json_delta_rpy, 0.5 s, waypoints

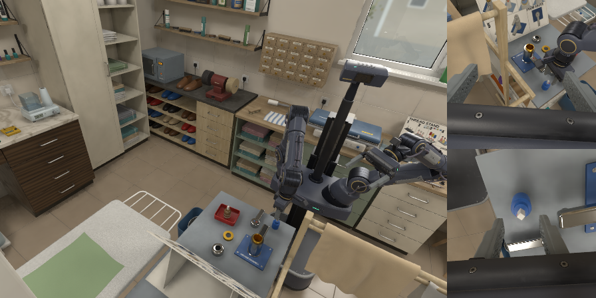R 448 -88 106, 0 0 -100, 99 -15 0, 45. L 391 140 428, 65 -54 -53, -64 -77 0, 110. Base. Camera 1275 -1 993, -73 -37 -58, -51 86 9

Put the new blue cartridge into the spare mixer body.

{"right": {"position": {"x": -0.7, "y": -0.4, "z": -12.4}, "rotation": {"roll": 0.3, "pitch": 0.2, "yaw": 44.9}}, "left": {"position": {"x": 0.1, "y": 0.0, "z": 0.0}}, "base": {"forward": 0.3, "left": 0.2, "turn_left": 0.0}}
